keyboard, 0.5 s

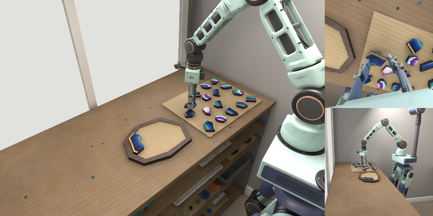R 132 676 943, 1 100 -1, 28 1 96, 59. Base. Camera 754, -1 61 80, 100 1 0

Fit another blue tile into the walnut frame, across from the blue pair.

> a23 s49 e42 x6
